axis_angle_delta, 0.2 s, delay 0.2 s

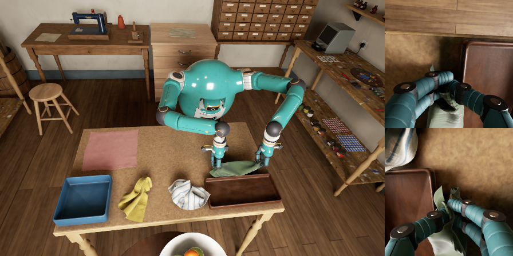R 597 -66 84, 10 0 -100, -100 0 -10, 0, tips 0 -4 143, 12 6 145, -12 7 146. L 599 177 75, 10 -2 -99, 99 0 10, 0, tips 0 4 142, 12 -2 144, -12 -9 146. Base. Camera 1262 -336 1000, -71 14 -69, 13 99 7

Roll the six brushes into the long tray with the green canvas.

right position: 2.9 0.0 0.0; rotation: 0.19 -0.98 0.01 1.9; thumb: 0.0 1.5 -0.8; index: 0.0 -1.3 -0.6; middle: 0.0 -1.3 -0.7
left position: 2.8 0.0 -0.1; rotation: 0.00 -0.98 0.18 1.8; thumb: 0.0 -1.2 -0.7; index: 0.0 0.7 -0.4; middle: 0.0 1.6 -0.7
